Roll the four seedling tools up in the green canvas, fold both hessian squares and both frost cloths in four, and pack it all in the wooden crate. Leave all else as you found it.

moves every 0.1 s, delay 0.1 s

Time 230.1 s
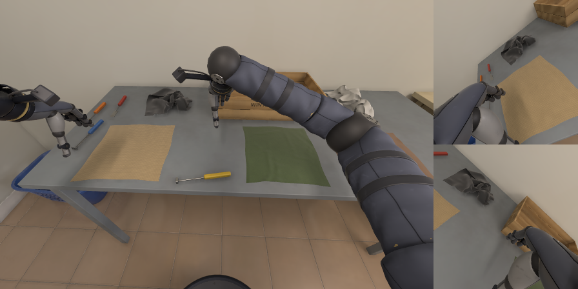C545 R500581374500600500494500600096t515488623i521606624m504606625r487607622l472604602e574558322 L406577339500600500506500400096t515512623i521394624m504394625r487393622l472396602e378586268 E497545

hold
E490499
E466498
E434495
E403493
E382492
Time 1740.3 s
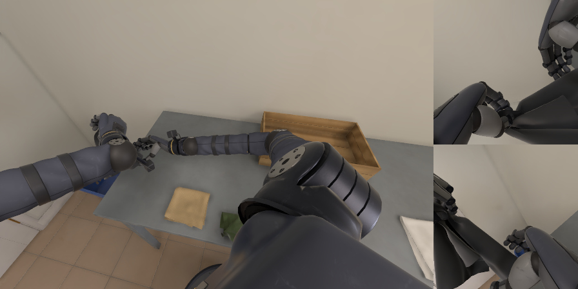C548 R425628359418534453448490585070t514504624i521589625m504589626r488590622l473592608e553598345 L410594351414546523486521403000t519457623i522442626m504444624r487448621l473446609e405547254 E450548

R506498505500501500500
R506498504500502500500
R506498504
R507497505
R507497505500501500500
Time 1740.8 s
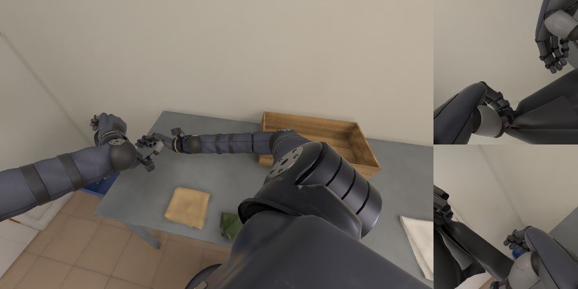C548 R428627361417534455450490586070t514504624i521589625m504589626r488590622l473592608e556597345 L410594351414546523486521403000t519457623i522442626m504444624r487448621l473446609e405547254 E450548

R506498505
R506498505500501500500
R506498505
R506498504500501500500
R505498504
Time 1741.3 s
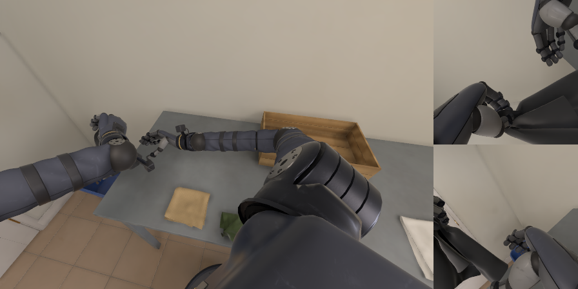C548 R431626364417534457451490587070t514504624i521589625m504589626r488590622l473592608e558595345 L410594351414546523486521403000t519457623i522442626m504444624r487448621l473446609e405547254 E450548

R504499503
R503499502500501500500
hold
hold
hold
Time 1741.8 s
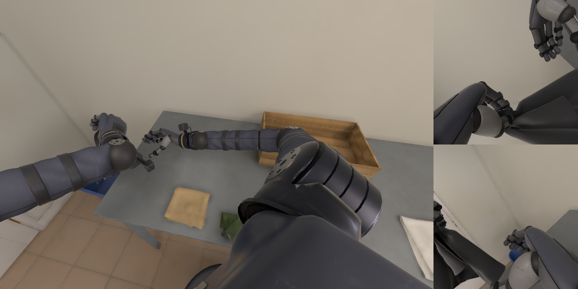C548 R433625366416534458452490587070t514504624i521589625m504589626r488590622l473592608e560595345 L410594351414546523486521403000t519457623i522442626m504444624r487448621l473446609e405547254 E450548

hold
R500500500
hold
hold
hold
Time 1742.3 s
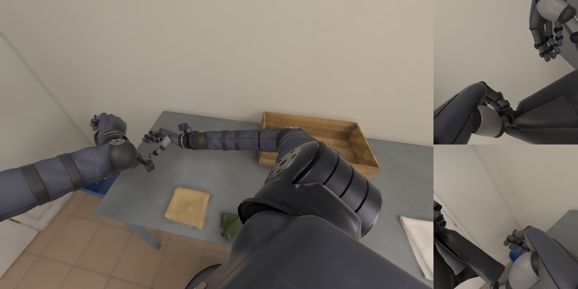C548 R433625366416534458452490587070t514504624i521589625m504589626r488590622l473592608e560595345 L410594351414546523486521403000t519457623i522442626m504444624r487448621l473446609e405547254 E450548

L501483500e495503495
L500472500e494500494
L499499499e496515497
L500526499e500531500
L500506500
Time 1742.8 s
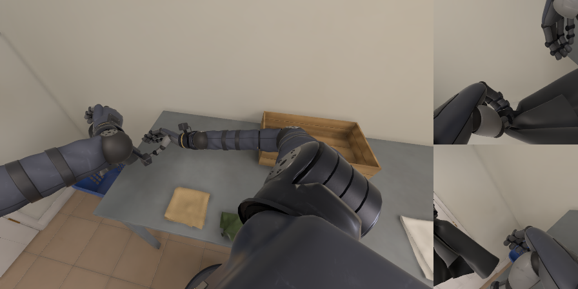C548 R433624366416534458452490587070t514504624i521589625m504589626r488590622l473592608e560594346 L410590351414547523486521403000t519457623i522442626m504444624r487448621l473446609e403553252 E450548

L499476501
L501495499
L501526498
hold
L499503501
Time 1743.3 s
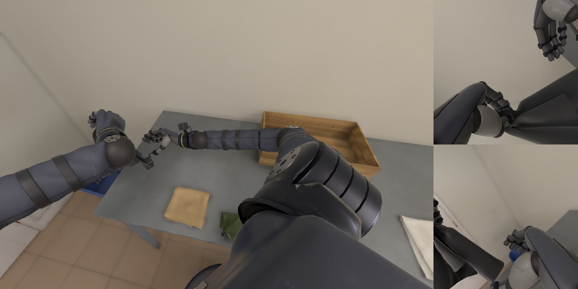C548 R433625366416534458452490587070t514504624i521589625m504589626r488590622l473592608e560594345 L410593351414546523486521403000t519457623i522442626m504444624r487448621l473446609e402555252 E450548

L500496500
L501497499
hold
hold
hold
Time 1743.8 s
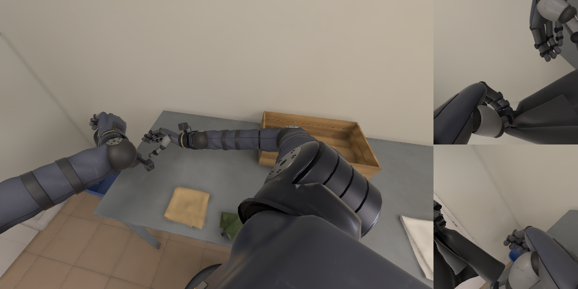C548 R433625366416534458452490587070t514504624i521589625m504589626r488590622l473592608e560594345 L410593351414546523486521403000t519457623i522442626m504444624r487448621l473446609e403555252 E450548

hold
hold
hold
hold
hold
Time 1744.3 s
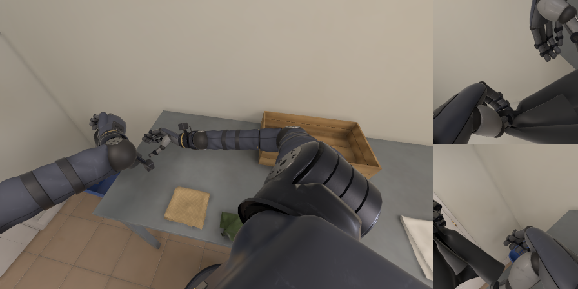C548 R433625366416534458452490587070t514504624i521589625m504589626r488590622l473592608e560594345 L410593351414546523486521403000t519457623i522442626m504444624r487448621l473446609e403555252 E450548

hold
hold
hold
hold
hold
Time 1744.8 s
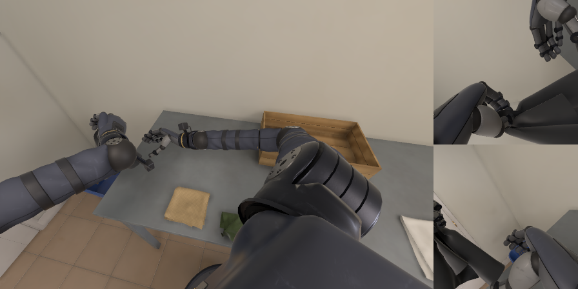C548 R433625366416534458452490587070t514504624i521589625m504589626r488590622l473592608e560594345 L410593351414546523486521403000t519457623i522442626m504444624r487448621l473446609e403555252 E450548

hold
hold
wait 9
R501500498500501500500 L500500500500497498500
R503500497500502500500 L500499499501494494500e504511503
R504500496500503499500 L500499499501491491500
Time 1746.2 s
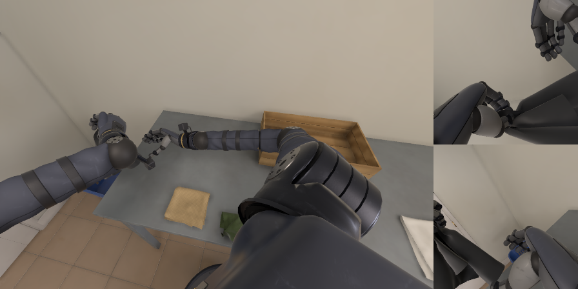C548 R434625365415534459454490588070t514504624i521589625m504589626r488590622l473592608e561595344 L410593350416550519491522403000t519457623i522442626m504444624r487448621l473446609e404557252 E450548

R504501494500505499500 L499498499501489489500e506502505
R504501493499505499500 L499498499502488488500
R505501494499505499500e506504494 L499498499502487488500
R505500495500505499500e506504495 L499498499502488488500
R505500495500504499500e506506493 L498498499502488489500
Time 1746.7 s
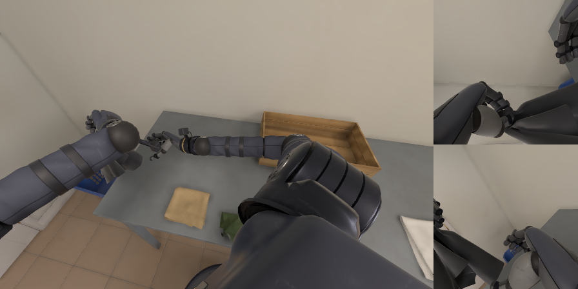C548 R436625363413536467462492592070t514504624i521589625m504589626r488590622l473592608e565599340 L410593349426568503519524405000t519457623i522442626m504444624r487448621l473446609e407559256 E450548

R504500494499504499500 L498498498501489490500
R503500495499504499500 L499498498501490490500
R503500496500503499500 L499499499501492492500
R502500498 L499500500501495495500
R501501499500501500500 L499499500500497498500
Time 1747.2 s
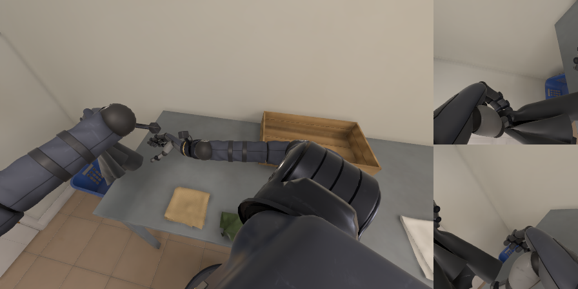C548 R438625361412537472467493594070t514504624i521589625m504589626r488590622l473592608e567601337 L410593348439579493538521410000t519457623i522442626m504444624r487448621l473446609e410560258 E450548

hold
L500499499500500500500
L500500499
hold
hold
hold
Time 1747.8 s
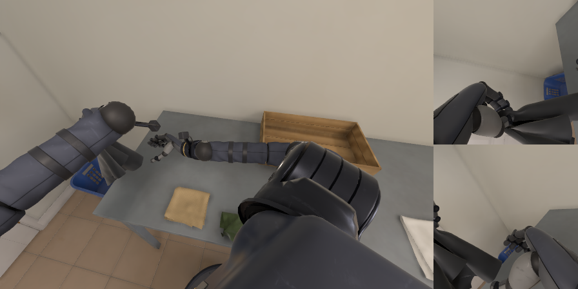C548 R438626361411537473468493594070t514504624i521589625m504589626r488590622l473592608e567602336 L410593348439579492539521410000t519457623i522442626m504444624r487448621l473446609e411560258 E450548

hold
hold
hold
hold
hold
hold
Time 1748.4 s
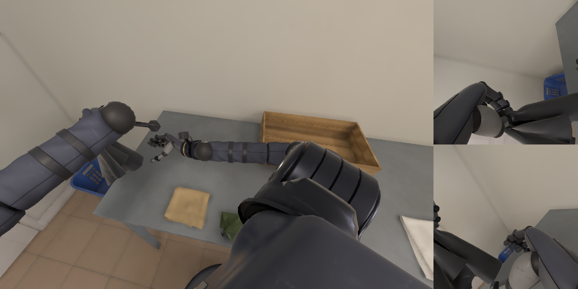C548 R438626361411537473468493594070t514504624i521589625m504589626r488590622l473592608e567602336 L410593348439579492539521410000t519457623i522442626m504444624r487448621l473446609e410560258 E450548

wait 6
Rt501501500
R497499501500497500500
R495499504500494500500r500499500l500499500
R493499507500491501500t500501500m500499500
R491499508500489501500m500500499
R491499509501489501500t500506500i500497500m500498499
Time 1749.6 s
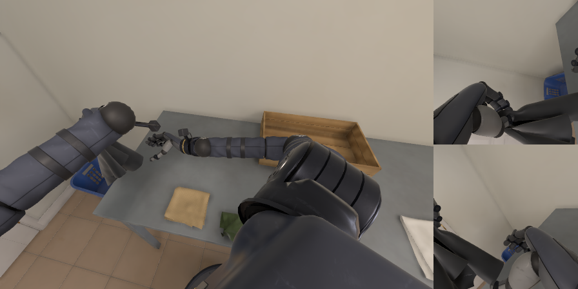C548 R436625362414536463458493590069t515505624i521589625m504589626r488589622l473591608e563595343 L410593348439579492539521410000t519457623i522442626m504444624r487448621l473446609e410560258 E450548

R491499508501490501500t500501500i499500500m501500500r500499500l500499501
R491499506500490501500i500499500m500499501
R491498505500490501500
R492499505500491501500m500499500
R492500504501492501500
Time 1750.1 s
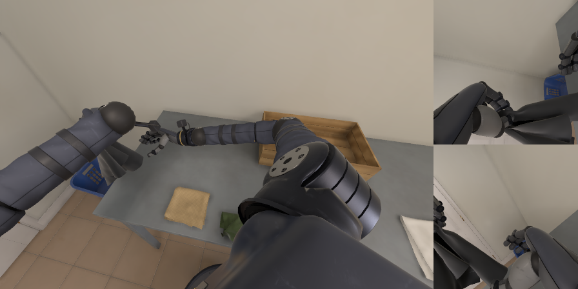C548 R431625365422534447441491580066t515506624i521587625m504588626r488588622l473590609e554587351 L410593348439579492539521410000t519457623i522442626m504444624r487448621l473446609e410560258 E450548

R492500502501493501500
R493499502500494500500t500501500r500499500
R493499502500495500500
R493499501500496500500
R493500499500496500500
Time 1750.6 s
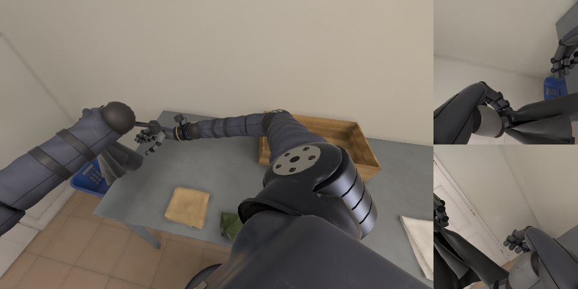C548 R427624367429534439433490573065t515507624i521587625m504587625r488588622l473590609e548585354 L410593348439579492539521410000t519457623i522442626m504444624r487448621l473446609e411560258 E450548

R494501498500497500500
R495502497500498500500
R494501496500497500500
R494502495
R495503494500498500500
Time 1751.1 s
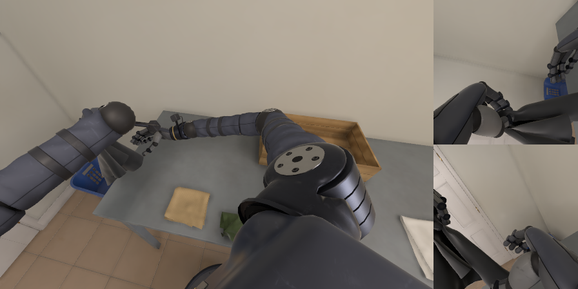C548 R424625365433534434428490569065t515507624i521587625m504587625r488587622l473590609e543585355 L410593348439579492539521410000t519457623i522442626m504444624r487448621l473446609e410560258 E450548

R495504493500498500500
R495503493501498500500
R495503493
R495503493500499500500
R496503493
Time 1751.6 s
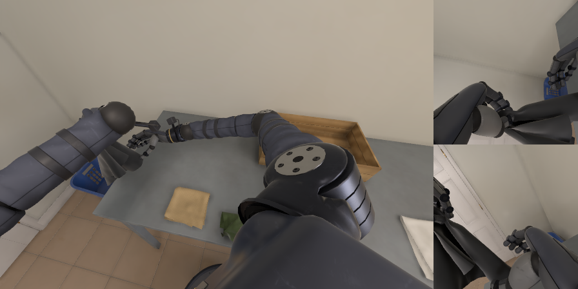C548 R421627362435534432426489566065t515507624i521587625m504587625r488587622l473590609e540586354 L410593348439579492539521410000t519457623i522442626m504444624r487448621l473446609e411560258 E450548

R496502494
R496502495
R496502496
R496502496
R495502495t500501500l500499500
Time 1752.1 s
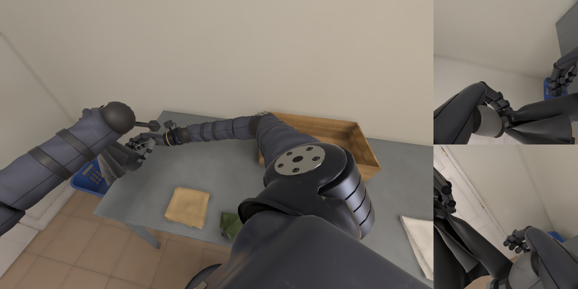C548 R418629358435534432425490566065t515507624i521587625m504587625r488587622l473590609e538588354 L410593348439579492539521410000t519457623i522442626m504444624r487448621l473446609e410560258 E450548

R495502495t499500500i500499500m500499500
R496502495t499500500
R497502495t500499500
R496502495t500501500r500499500
R496502496
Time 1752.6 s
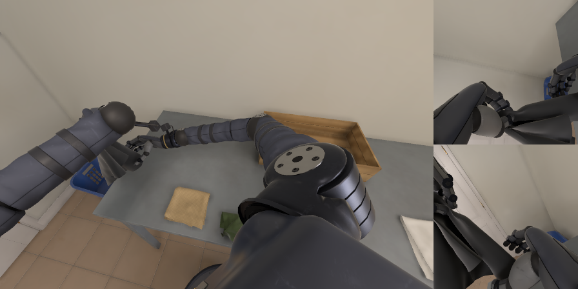C548 R416630356435534432425490566064t515507624i521587625m504586625r488587622l473589609e536590353 L410593348439579492539521410000t519457623i522442626m504444624r487448621l473446609e411560258 E450548

R496502496
R496502496i500499500
R496502496l500499500
R497501496m500499500
R497501496r500499500
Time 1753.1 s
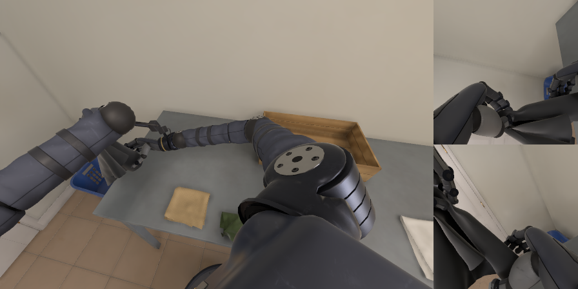C548 R414631354435534432425490566063t515508624i521586625m504586625r488587622l473588609e535591352 L410593348439579492539521410000t519457623i522442626m504444624r487448621l473446609e411560258 E450548

R496501496
R496502496t500501500
R497502496i500499500m500499500
R497501496r500499500
R497501496t501506500i500497500m500498500
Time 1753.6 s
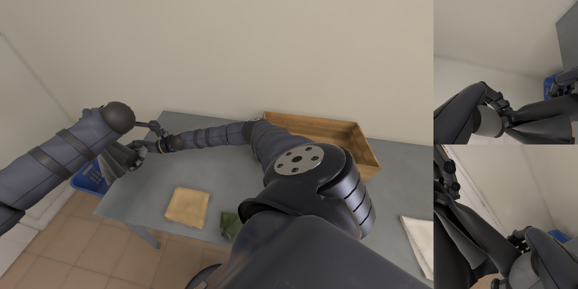C548 R412632352435534432425490566061t515508624i521585625m504585625r488586622l473588609e533592352 L410593348439579492539521410000t519457623i522442626m504444624r487448621l473446609e411560258 E450548

R497501497t500501500i500499500m500499500
R498501498
Ri500501500
hold
Rt500499500
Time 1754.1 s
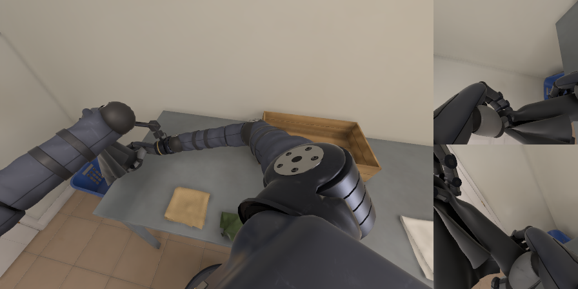C548 R411633350435534432425490566060t515509624i521584625m504584625r488585622l473588609e533593351 L410593348439579492539521410000t519457623i522442626m504444624r487448621l473446609e410560258 E450548

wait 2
R500499501t500501500i500499500r500499500l500499500
R502499502l500498500
R503498503t500506500i500497500m500498500r500499500
R504498504t500501500i500499500m500499500r500498500l500499500
R504497504t500507500i500496500m500497500l500499500
R504498504t501500500i500499500m500499500r500498500l500499500
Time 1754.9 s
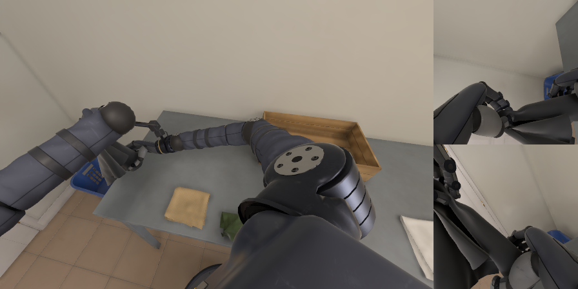C548 R412632352435534432425490566055t515513624i521582625m504583625r488583622l473585609e534592352 L410593348439579492539521410000t519457623i522442626m504444624r487448621l473446609e410560258 E450548

R503498504t500499500m500499500
R503498505t500498500m500499500r500499500l500499500
R504497504
R504497504i500499500r500497500l500497500
R504498504t500505500i500497500m500499500r500494500l500494500
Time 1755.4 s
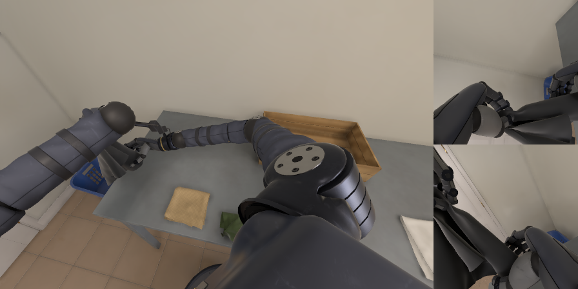C548 R414631355435534432425490566053t515513624i521581625m504581626r488582622l473583609e535590353 L410593348439579492539521410000t519457623i522442626m504444624r487448621l473446609e411560258 E450548

R504498504t500502500m500497500r500498500l500498500
R504498504t500506500i500497500r500496500l500496500
R503498503t500499500i500499500r500501500l500501500
Rt500499500
hold
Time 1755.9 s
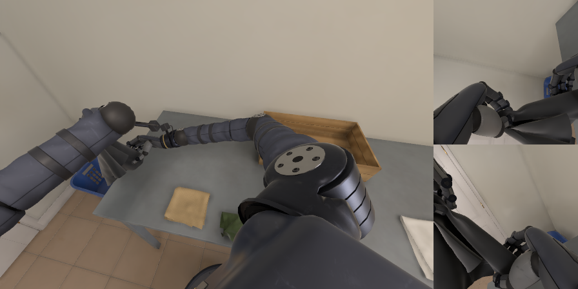C548 R416630357435534432425490566045t515517625i521578625m504578626r488577622l473578609e536589353 L410593348439579492539521410000t519457623i522442626m504444624r487448621l473446609e411560258 E450548

Rt500501500r500497500l500497500
R500500500t500507499i500497499m500498499r500494500l500494500
Rt500503500i500497500m500497500r500498500l500498500
Rt500508499i500496500m500497500r500496500l500497500
Rt500501500m500498500r500498500l500499500
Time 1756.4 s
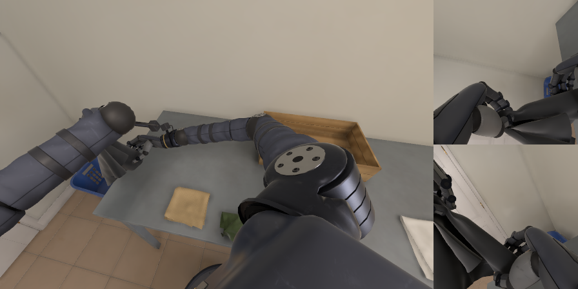C548 R416630357435534432425490566041t515520624i521575625m504576625r488574622l473576609e536589353 L410593348439579492539521410000t519457623i522442626m504444624r487448621l473446609e411560258 E450548

Rt500502500r500496500l500496500
Rt500509498i500495499m500497499r500497500l500496500
Rt500502500i500499500m500499500l500497500
Rt500507499i500496500m500497500r500498500l500498500
R501499500t500497502i500498501m500496501r499500500l500500499
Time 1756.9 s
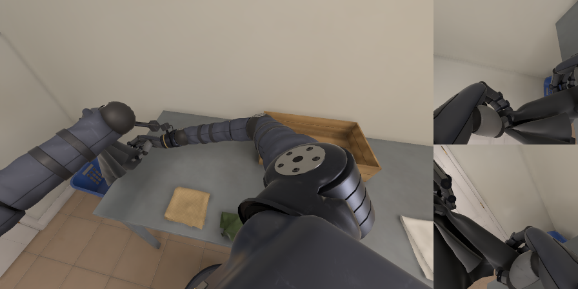C548 R416630357435534432425490566030t515527623i521571625m504573625r488569622l473571609e536589353 L410593348439579492539521410000t519457623i522442626m504444624r487448621l473446609e411560258 E450548

Rt500498501i500501500m499500500r500498500l500498500
Rt500507498i500496499m500498499r500497500l500497500
R500500500t500502500i500496500m500495500r500498500l500498500
Rt500503500i500498500m500498500r500497500l500498500
Rt500497501i500499500m500499500r500500499l500500501
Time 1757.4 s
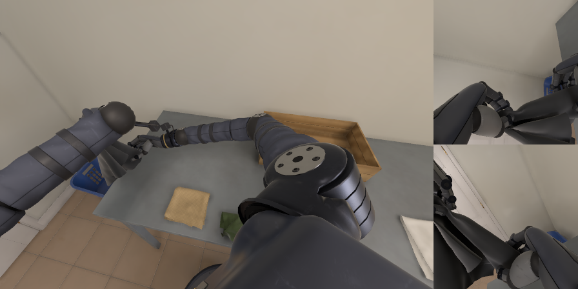C548 R416629357435534432425490566022t515530624i521566625m504568625r488566622l472568609e537589353 L410593348439579492539521410000t519457623i522442626m504444624r487448621l473446609e410560258 E450548

R500500500t500503500i500498500m500499500r500496500l500496500
Rt501511497i500494499m500496499
R499500499t502519494i500490498m500494499
R498501497t501512496i500493498m500496499r500497500l500498500
R497501497t500501500i500498500l500498500
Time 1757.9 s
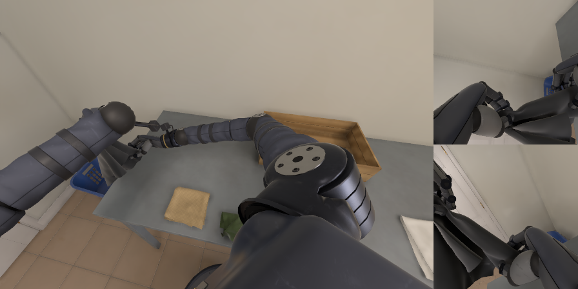C548 R416630356435534432425490566003t517543620i521559624m504563624r488562622l472564609e536589353 L410593348439579492539521410000t519457623i522442626m504444624r487448621l473446609e410560258 E450548

R497501497t499496502i500500501m500500501r500497500l500497500
R498501497t499494502i500501501
R498501497t499495502r500498500l500498500
R497501497r500498500l500498500
R497501497t500498501i500501500
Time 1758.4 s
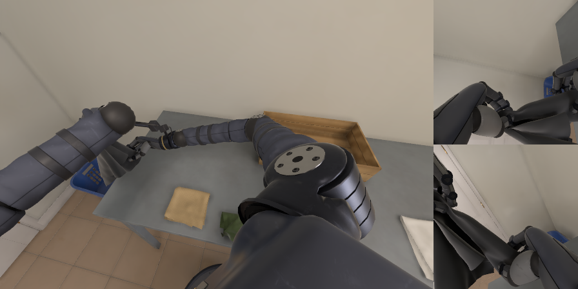C548 R415630355435534432425490566009t515537623i521560625m504563625r488558622l472560609e535590353 L410593348439579492539521410000t519457623i522442626m504444624r487448621l473446609e410560258 E450548

R498501497t500498501
R498501497
R498501497
R498502497
R498501497
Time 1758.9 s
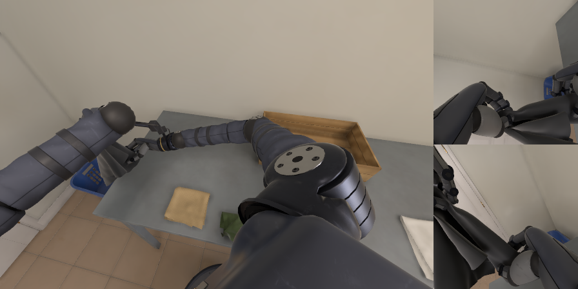C548 R413631354435534432425490566012t515534624i521560625m504563625r488557622l472559609e534591353 L410593348439579492539521410000t519457623i522442626m504444624r487448621l473446609e410560258 E450548

R497501497
R497501497t500499500
R498501497
R498501497
R497501497
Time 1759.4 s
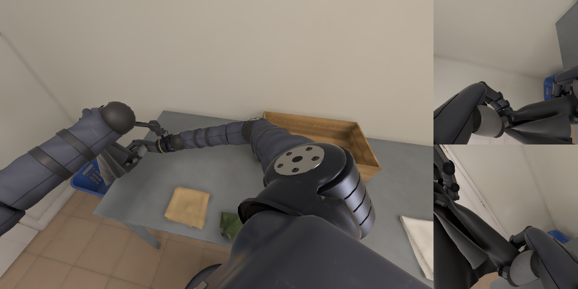C548 R412632352435534432425490566013t515533624i521560625m504563625r488557622l472559609e533592352 L410593348439579492539521410000t519457623i522442626m504444624r487448621l473446609e411560258 E450548

R497501498
R498501498
R498501497
R498501497
R497501497
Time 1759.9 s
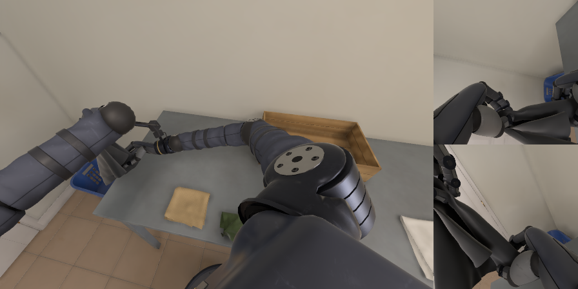C548 R411633351435534432425490566013t515533624i521560625m504563625r488557622l472559609e532592351 L410593348439579492539521410000t519457623i522442626m504444624r487448621l473446609e411560258 E450548

R497501497
R498501497
R498501498
hold
R499500499
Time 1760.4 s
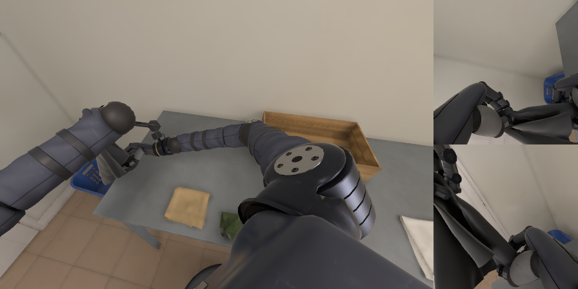C548 R409633349435534432425490566013t515533624i521560625m504563625r488557622l472559609e531593351 L410593348439579492539521410000t519457623i522442626m504444624r487448621l473446609e411560258 E450548

hold
hold
hold
hold
hold
hold
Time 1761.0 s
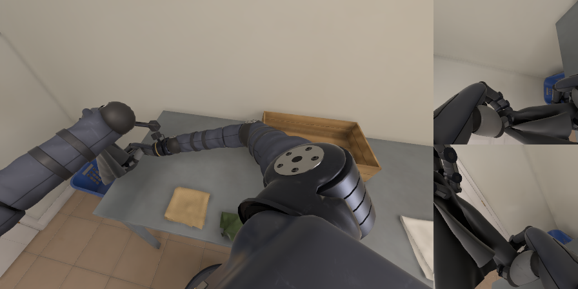C548 R409633349435534432425490566013t515533624i521560625m504563625r488557622l472559609e531593351 L410593348439579492539521410000t519457623i522442626m504444624r487448621l473446609e411560258 E450548

hold
hold
hold
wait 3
R499500499i500501500
R498501498t500498500i500503500m500501500r500504500l500504500
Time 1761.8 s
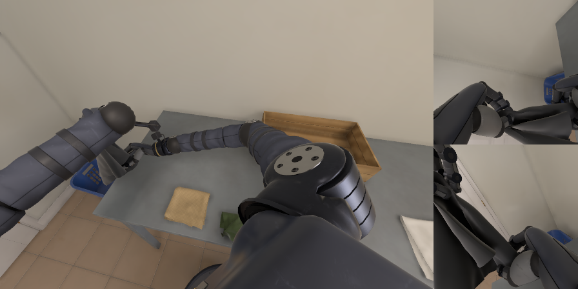C548 R409633349435534432425490566013t515533624i521561625m504563625r488557622l472559609e531593351 L410593348439579492539521410000t519457623i522442626m504444624r487448621l473446609e410560258 E450548

R497501496t500493500i500507500m500505500r500510500l500509501
R497501496t500491500i500508500m500506500r500512500l501510500
R496502495l500508500
R496502495t500498500i500501500m500501500r500502500l500503500
R497502496
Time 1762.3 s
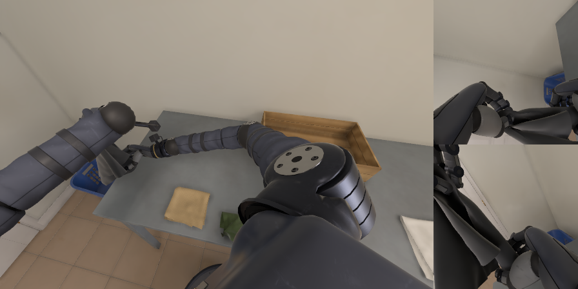C548 R407634347435534432425490566029t515525624i521569625m504569625r488569622l472571609e529594350 L410593348439579492539521410000t519457623i522442626m504444624r487448621l473446609e411560258 E450548

R497501497t500503500i500501500r500497500l500497500
Rt501509499i500499500m500499500r500496500l500496500
Rt501514496i500495499m500497499
Rt502517495i500492499m500495499r500498500l500498500
Rt502516495i500491498m500495499r500498500l500498500
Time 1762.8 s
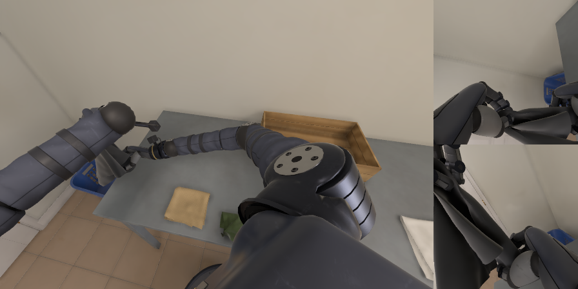C548 R406635346435534432425490566010t516539621i521564624m504565624r488565622l472567609e529595350 L410593348439579492539521410000t519457623i522442626m504444624r487448621l473446609e411560258 E450548

Rm500496499r500498500
Rt500507498i500494499m500496499r500497500l500497500
Rt500507498r500497500l500497500
Ri499493498m500496499r500497500l500497500
Rt501508497m500495500r500497500l500497500
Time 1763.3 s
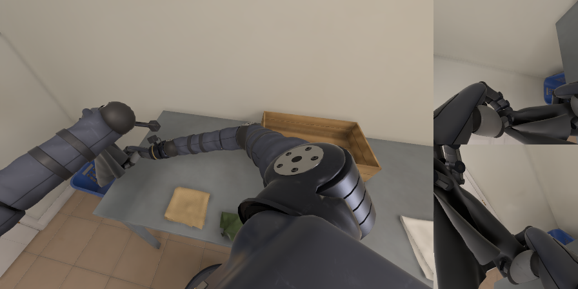C548 R406635346435534432425490566001t517545620i521561624m504561624r488560622l472562609e529595350 L410593348439579492539521410000t519457623i522442626m504444624r487448621l473446609e411560258 E450548

Rt501509496i499492497m500495499
Rr500498500
Rt501510496i500491497m500495498l500499500
hold
hold
Rr500499500l501499500
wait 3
R502500501 L500500500501500498500
R504501502501500499500 L500500500502500497500
R506501503t501510496i500490497 L500500499502501496500
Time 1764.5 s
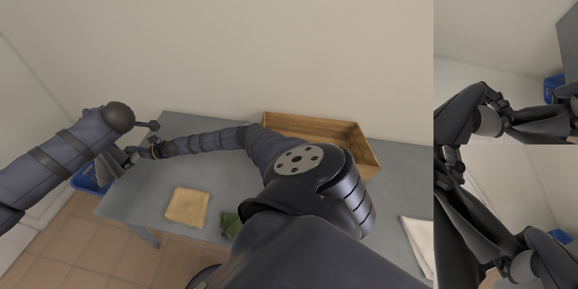C548 R407635347435534432425490566000t516545620i521561624m504560625r488557622l473559609e529594350 L410593348441580493540521411000t519457623i522442626m504444624r487448621l473446609e410561258 E450548

R507500504502501499500 L500500499502501495500
R508500504502501498500 L500501499503501495500e494496496
R508500504502501498500t501511496m501494498r500499500l500499500 L500501499503501495500
R508500504502501498500 L499501499503501495500e492496493
R508500504502500498500 L500502499502501495500
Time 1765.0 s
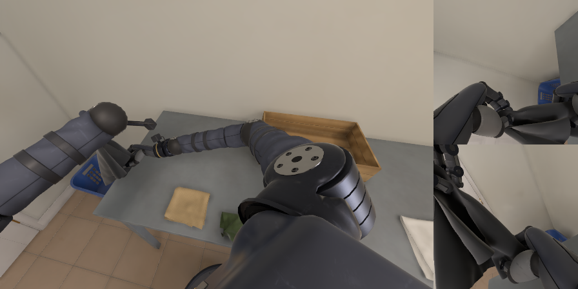C548 R411636349435539434426490567000t517546621i521561625m504560625r488557622l473559609e533592352 L410594348448586498540522411000t519457623i522442626m504444624r487448621l473446609e406560255 E450548

R507500505502501498500i499489497 L499501499502501495500
R507500505502501498500r500499499 L500501499503501495500
R508500504502501498500t501511495i499488496l500499500 L500501499503501495500e495499496
R508499504502501498500t501512495m500493498r500499500 L500501499502501495500
R508500504503501498500 L499501499502501496500
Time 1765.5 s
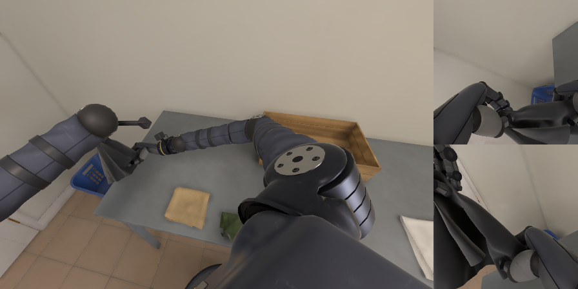C548 R415636352436544437427490568000t517545621i521561625m504560625r488556621l473558609e537589353 L410595348457590503540522411000t519457623i522442626m504444624r487448621l473446609e404560252 E450548

R508499505503501498500r500499500 L500502499502500496500
R507499504502500498500t501513494i500488496l500499500 L500502500502500496500
R507499504502501497500r500499500 L500502500502501496500
R507499504503501497500 L499502499502501496500
R508499504503501498500 L500501499503500496500
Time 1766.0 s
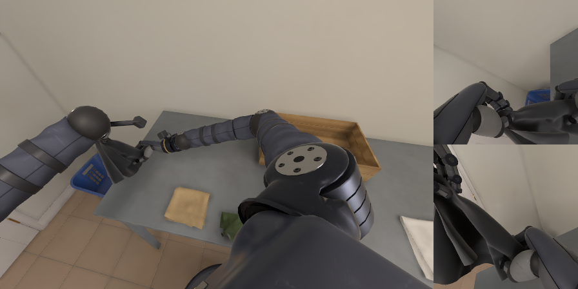C548 R420636355437550440428490568000t517545621i521561625m504559626r487555622l473556609e540585355 L410596348464593507541523412000t519457623i522442626m504444624r487448621l473446609e402563249 E450548

R508498505503501498500 L500501499502500496500
R508498504503501497500 L500501499502501497500
R507498505503501497500m500493497 L500502499502501497500
R506498504503501497500i499487496 L500502499502500497500
R507497504503501496500 L499502499502500497500
